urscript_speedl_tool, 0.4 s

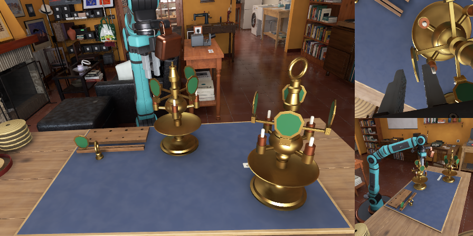R -96 221 725, 0 100 -1, 73 0 69, 24. Base. Camera 1405, -4 47 88, 100 8 0

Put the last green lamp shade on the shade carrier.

speedl(in_tool([0.193, -0.131, 0.001, -0.01, 0.00, -0.62]), a=5)
rq_move(199)
set_base([0.000, 0.000, 0.000])
